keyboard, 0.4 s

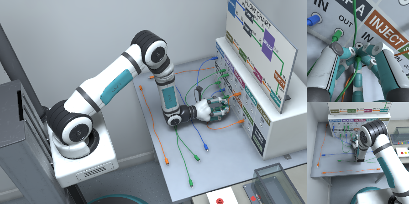R 208 1120 1017, 95 16 26, 21 30 -93, 6, tips 0 -12 143, 12 -4 143, 7 9 143, -6 8 143, -10 -3 143. Camera 1170, -7 72 69, 99 10 0

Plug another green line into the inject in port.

> d1 x1
